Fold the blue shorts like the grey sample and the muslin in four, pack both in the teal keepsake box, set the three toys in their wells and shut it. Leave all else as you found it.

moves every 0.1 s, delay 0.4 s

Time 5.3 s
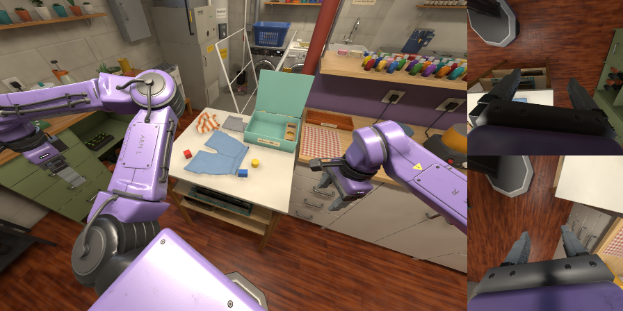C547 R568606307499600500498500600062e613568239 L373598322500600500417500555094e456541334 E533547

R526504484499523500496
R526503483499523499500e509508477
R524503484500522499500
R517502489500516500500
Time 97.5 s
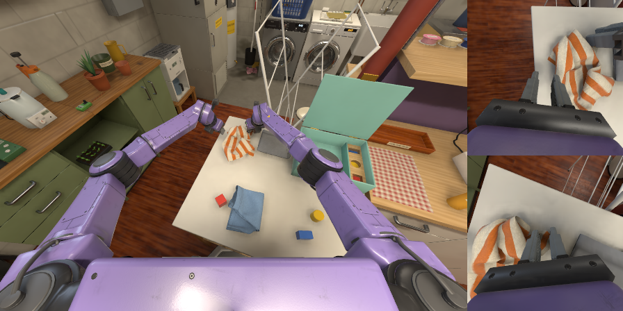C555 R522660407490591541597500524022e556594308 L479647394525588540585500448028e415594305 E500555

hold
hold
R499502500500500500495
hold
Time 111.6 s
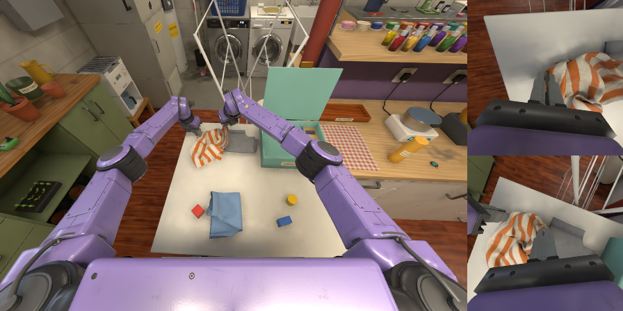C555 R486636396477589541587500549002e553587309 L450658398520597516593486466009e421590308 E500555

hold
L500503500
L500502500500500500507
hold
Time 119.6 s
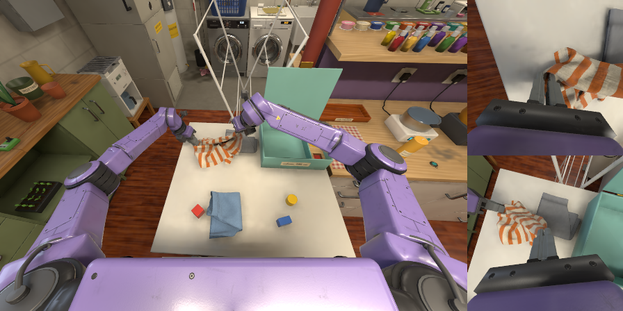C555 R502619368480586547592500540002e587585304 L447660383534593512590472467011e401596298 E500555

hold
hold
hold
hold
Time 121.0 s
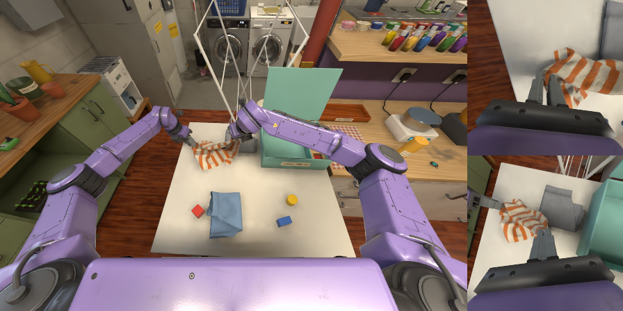C555 R500620361481587546593500537002e587584304 L444654379534593511590471467019e394593295 E500555

R499501499 L509490505503516510500
R498501499 L512491506503516510503
L515492508503516510500
R498502499 L518492509503517510503
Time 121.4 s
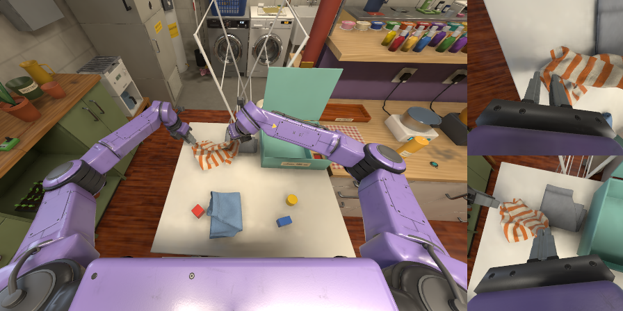C555 R499621361481587546593500537002e586585304 L445650379528595510587479455026e396590297 E500555

L520493510503517510500
R499502499 L521494509503516509500
L515496507502511506500
hold
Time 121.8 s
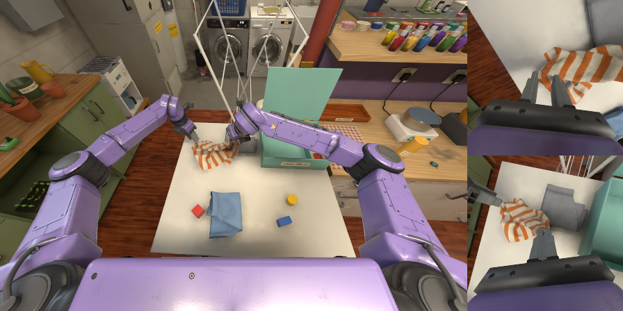C555 R498621361481587546593500537002e586585304 L448647381520598509579489440029e400587301 E500555

hold
hold
hold
hold
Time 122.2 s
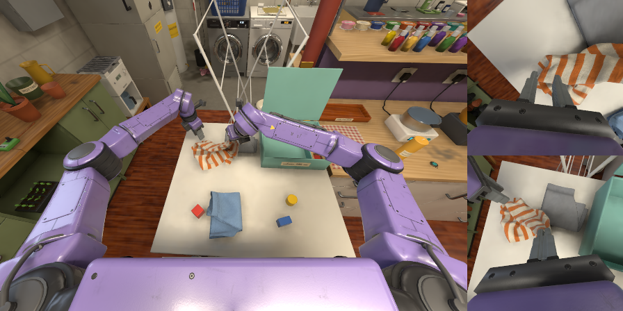C555 R498622360481587546593500537002e585585304 L455645384511599509567499426032e409583306 E500555

hold
hold
R500499499
hold
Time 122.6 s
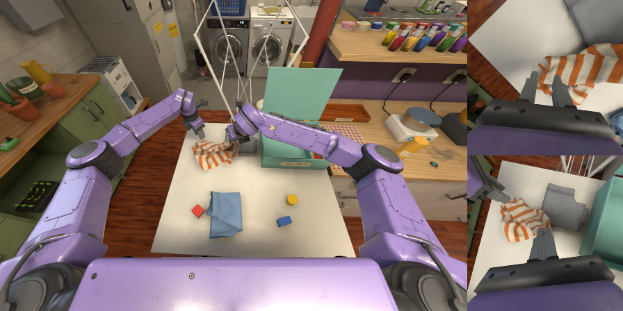C555 R498622360481587546593500537002e586585305 L455645384511599509567500425032e410583306 E500555

hold
hold
L503500506500492501500
L505501511499484501500
L507502514499478501500
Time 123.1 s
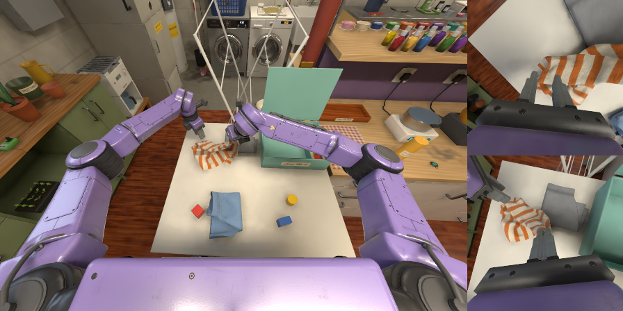C555 R498621360481587546593500537002e586585304 L455645384511599509567499425032e409583306 E500555

L507503514499477501500
L506504512499476501500
L505505510499476501500
L504506508499476501500
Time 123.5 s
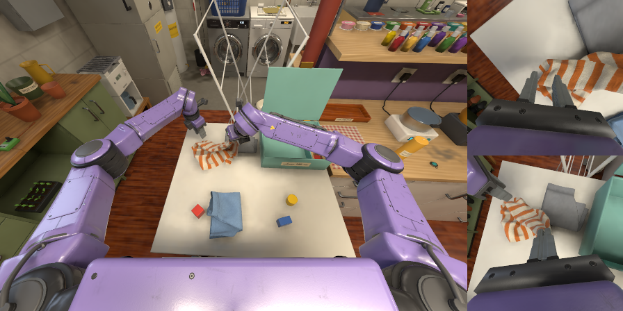C555 R498621360481587546593500537002e586585305 L456645387509599509577499436032e414583307 E500555

L504507507499477501500
L504508506499477501500
L503508505499477501500
L502509503499476501500
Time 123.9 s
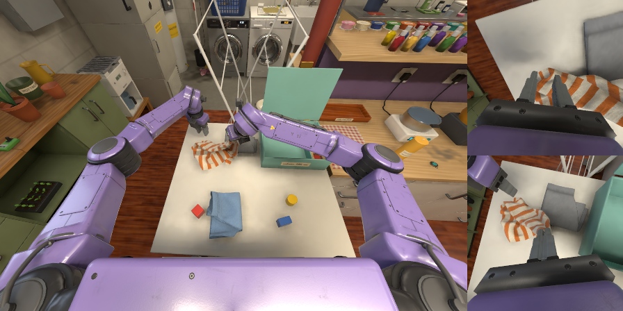C555 R498621360481587546593500537002e586585305 L458647391505599510592499460032e422583309 E500555

L501510501499478501500
L501514499500484500500
L500517497500492500500
L500520495
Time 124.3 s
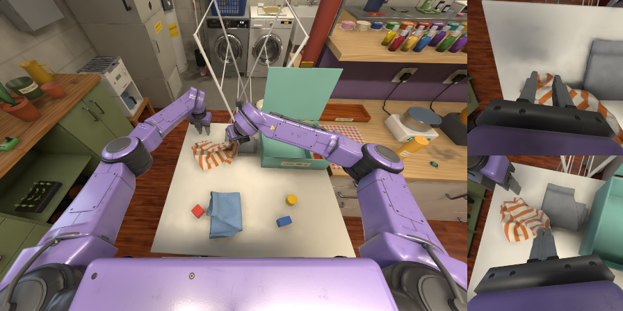C555 R498621360481587546593500537002e586585304 L459649393502600509599500484032e427584310 E500555

L499521495
L500519495
L500514495
L500510496
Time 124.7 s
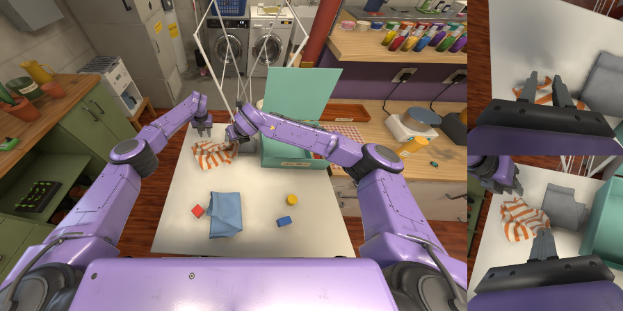C555 R498621360481587546593500537002e586585304 L459655392500600509600500501032e431587310 E500555

L499507496
L499504498
L500502499500500500497
L500502499500500500508
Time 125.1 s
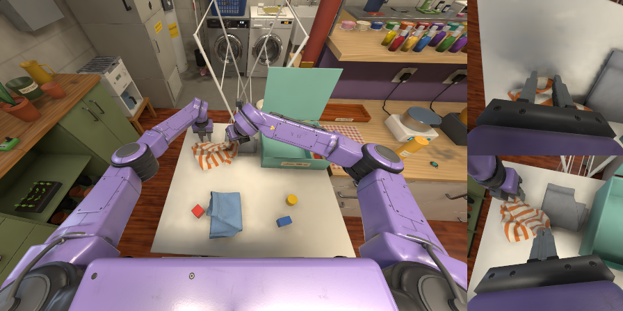C555 R498621360481587546593500537002e586585304 L459661390500600509600500501032e430590309 E500555

hold
hold
hold
hold
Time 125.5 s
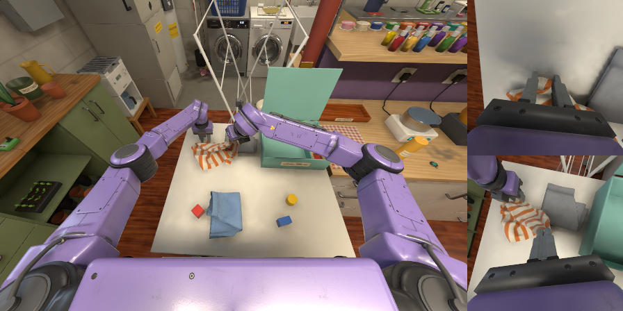C555 R498621360481587546593500537002e586585305 L459661390500600509600500501029e429590309 E500555

hold
L499502500500500500494
L497502500500500500490
L496502500
L496502500500500500492
L496502500
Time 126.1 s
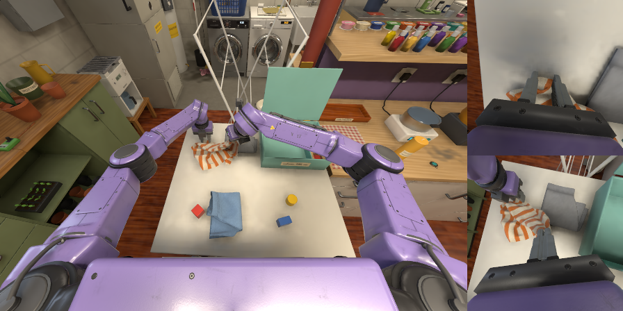C555 R498621360481587546593500537002e586585305 L459661390500600509600500501029e428590309 E500555

L496502500500500500496
L496502500
L496502501
hold
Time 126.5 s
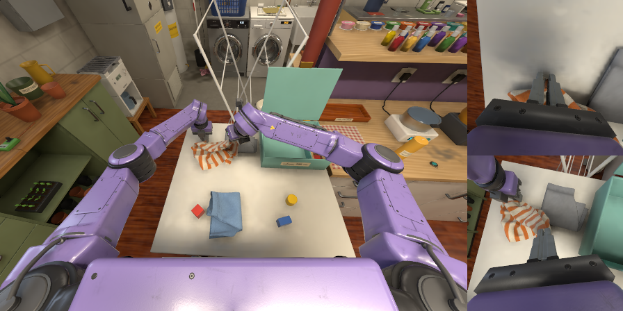C555 R498621360481587546593500537002e586585305 L458661390500600509600500501012e428590309 E500555

hold
L498502500
L498502500500500501495
hold
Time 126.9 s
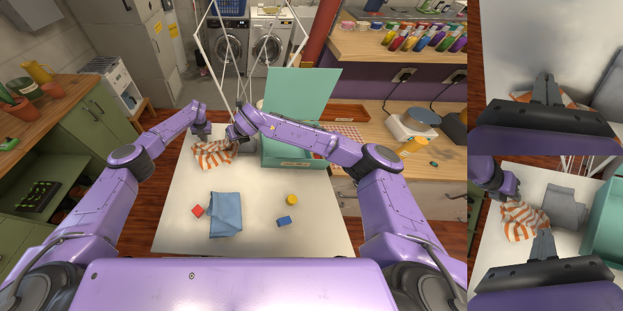C555 R498621360481587546593500537002e586585305 L457661390500600509600500501006e427590309 E500555

hold
hold
hold
hold
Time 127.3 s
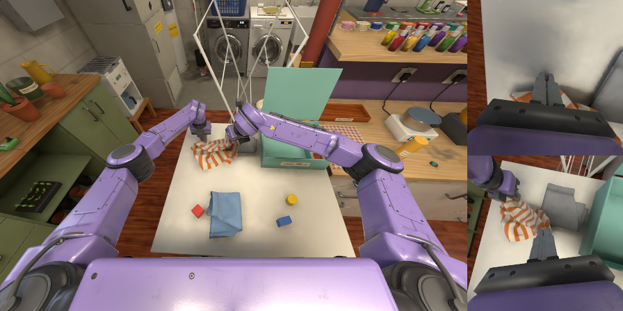C555 R498621360481587546593500537002e586585305 L457661390500600509600500501002e427590309 E500555

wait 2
R502498503 L497491499501501500500e488501498
R504497505 L495480497503503500500
R505495506 L494470495504504499500
R505494505 L493466493505504499500
R505493503 L493465491504504500500
R505492502 L493465491505503500500
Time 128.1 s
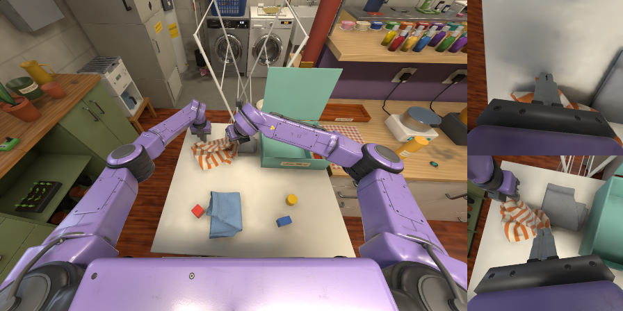C555 R498621360481587546593500537002e586585305 L457661390499600509600501501002e426590309 E500555

R504491501501501500500 L493466490505502500500
R504490500502502500500 L492465489507501499500
R504488499502503500500 L490464487508501499500
R505486499502503501500 L489463486508501499500
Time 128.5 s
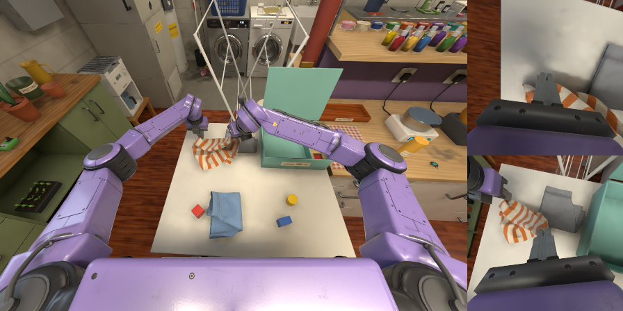C555 R500619362481587546593500537002e587584304 L454648388500599516600500496002e412586306 E500555

R505485498502502501500 L489463484508500500500
R505484498502502501500 L490464483508500500500
R505483498502502501500e503496499 L490464483508500500500
R504481498502503501500 L489464482508500499500
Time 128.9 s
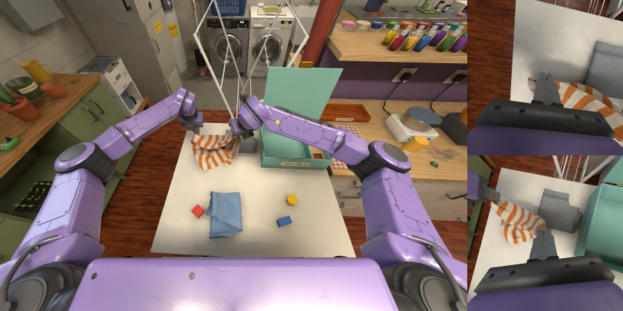C555 R501615362482586548594500535002e588582304 L451636384501597524600500494002e400581302 E500555

R504481498502503500500 L489463483508500499500e477493482
R504480499503503500500 L491464483508500499500
R504480499503503500500 L492465484508500500500
R503480498503502501500 L494465486509500500500
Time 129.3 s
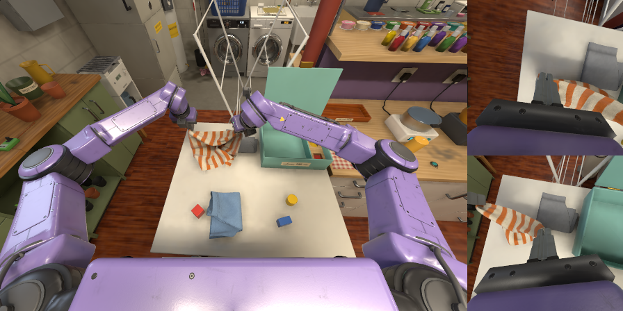C555 R503611362482584551594500533002e589580304 L448625379501594533600501494002e392578297 E500555

R502479498503502501500 L495465487509500500500
R502479498503502501500 L496466488508500499500
R502477498504503501500 L496466488508500499500
R502476498505503501500 L497466489508500500500
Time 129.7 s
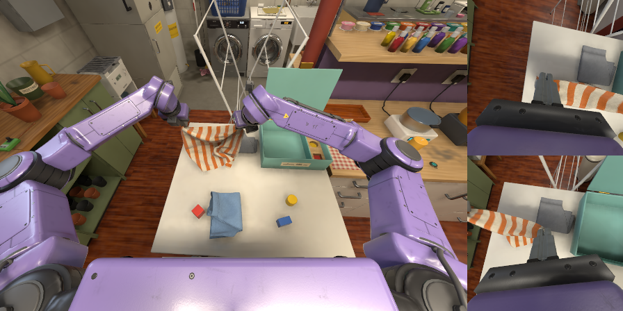C555 R504604361484583554596500529002e591577304 L444612372502590543600500494002e383575290 E500555

R501475497505503501500 L498466489508500500500
R501475496505502501500 L499467490508500500500
R501474496505502502500 L499467490508500499500
R501473496505502502500 L499468491508500499500
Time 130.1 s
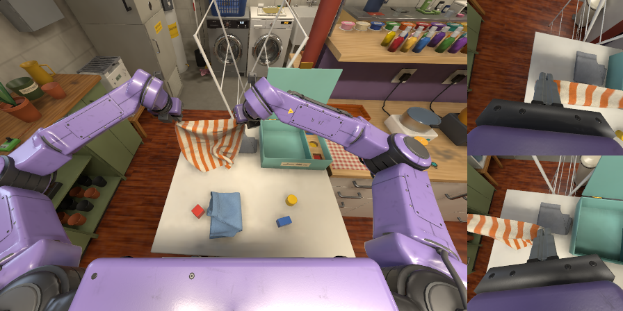C555 R505596361484580558596500527002e591573303 L443600368503585553600500495002e379572285 E500555

R500472496504503501500e497490501 L500468491508500500500
R500471495504503501500e496488501 L501469491508500500500
R499470495505503501500 L502469492508500500500
R499471495505502501500 L503470493508500499500
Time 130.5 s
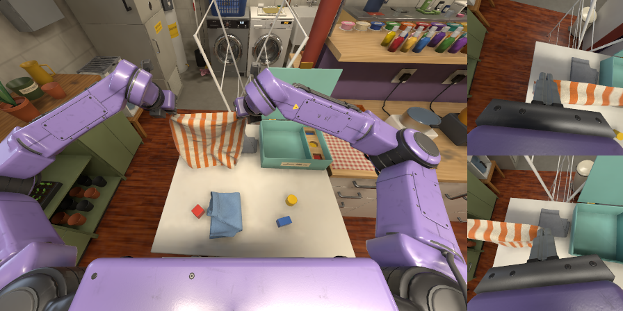C555 R505587359484576563597500524002e592569303 L442588365503579561600500495002e376568282 E500555

R500480496 L502479495
R500490498 L501489497
hold
hold
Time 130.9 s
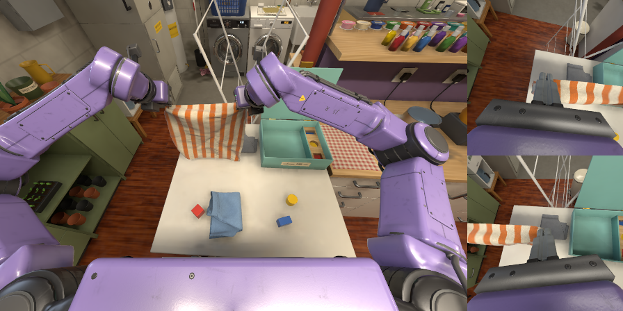C555 R505578358485573567598500522002e591566303 L442578362503574567600500495002e376566280 E500555

hold
hold
hold
hold
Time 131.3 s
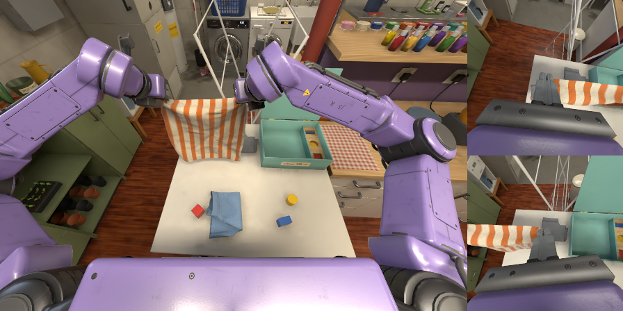C555 R505573357485571569598500521002e590563303 L443573361504571570600500495002e375565280 E500555

hold
hold
hold
hold
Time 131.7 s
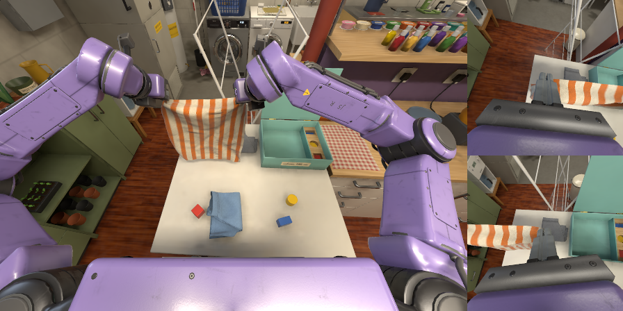C555 R505573357485571569598500521002e590563303 L443573361504571570600500495002e375565280 E500555

hold
hold
hold
hold
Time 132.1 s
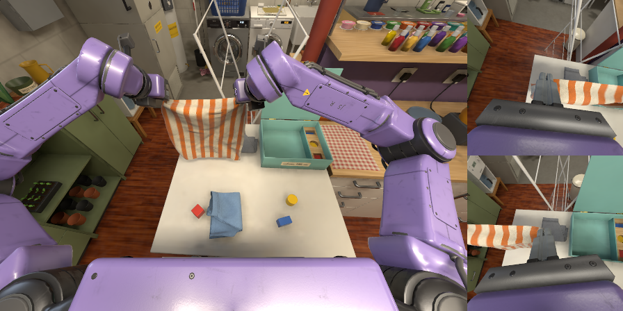C555 R505573357485571569598500521002e590563303 L443573361504571570600500495002e375565280 E500555

hold
hold
hold
hold
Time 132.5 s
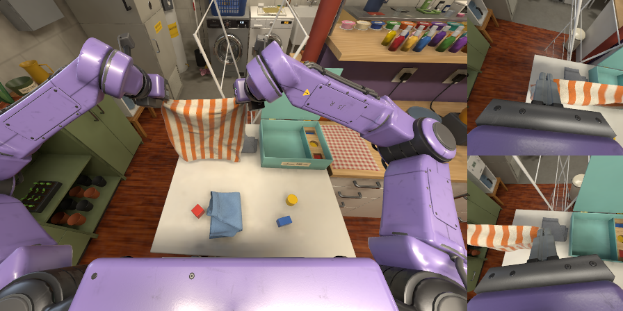C555 R505573357485571569598500521002e590563303 L443573361504571570600500495002e375565280 E500555

R504500509 L503501509
R508500518499501500500 L505502517499500500500
R511501524498501500500 L507504523498501500500
R511502525498500500500 L508505525498501501500
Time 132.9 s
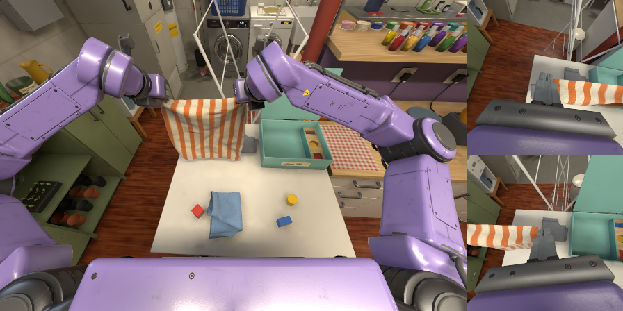C555 R505573357485571569598500521002e590563303 L443573361504571570600500495002e375565280 E500555

R509502522498500500500 L507506522498500501500
R507501518498500500500 L506506519498500500500
R506501514498500499500 L504507515498500500500
R505502512 L503508512498500500500
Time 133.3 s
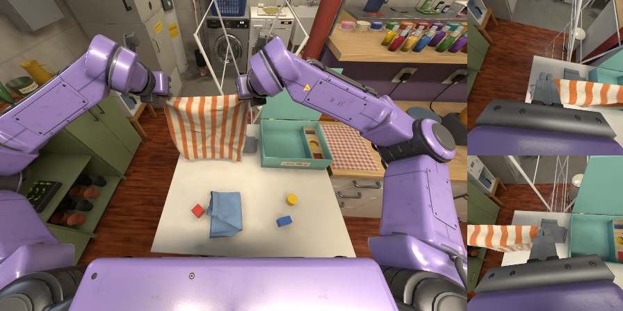C555 R508573363486572568598500520002e591564303 L444574366504572569600500494002e379564284 E500555

R504505510498500499500 L502509510
R502508508 L502510508498500500500
R502511507498501500500 L501512507
R501514506 L500514505498500500500
